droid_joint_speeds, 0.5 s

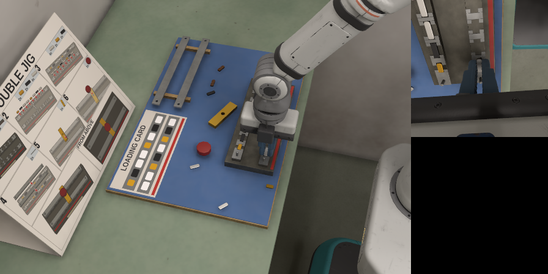R joints -3 11 135 -2 33 91, 412 16 53, 1 -2 -100, -100 -6 0, 7. Torso joints 429. Camera 269 738 991, 23 -59 -77, -94 -33 -3

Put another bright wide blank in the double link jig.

[-0.01, 0.00, 0.00, -0.03, 0.00, 0.03, 1.00, 0.000]
